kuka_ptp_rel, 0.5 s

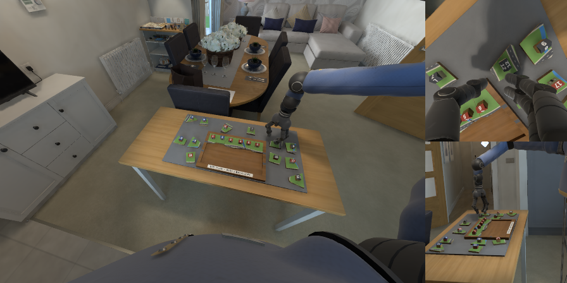R joints 102 54 -121 105 -68 2 -76, 717 -400 86, -1 0 -100, -82 -58 0, 34, tips 0 -29 177, 15 27 178, -15 27 178. Torso joints 768. Base. Camera 133 -10 759, 64 -1 -77, -2 -100 -1

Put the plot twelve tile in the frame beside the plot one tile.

PTP_REL {A1 -0.31, A2 1.74, A3 -1.26, A4 -1.43, A5 1.25, A6 -0.27, A7 -13.15}
GRIP(34.3)
